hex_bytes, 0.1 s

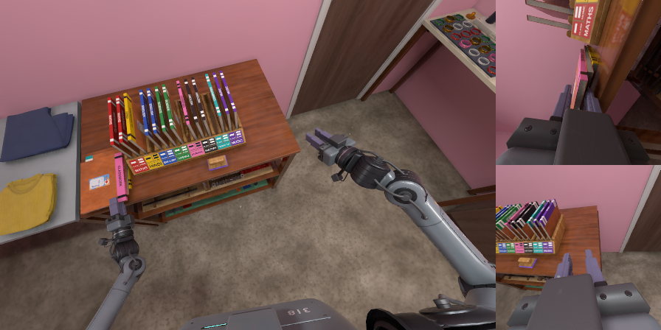R 224 533 315, -44 43 79, 87 0 49, 28. L -550 757 129, -42 0 91, 0 100 0, 28. Base. Camera 789, 0 93 36, 100 0 0

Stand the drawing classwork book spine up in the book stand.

800800800800800800B4A800800800800800800FFF800800800
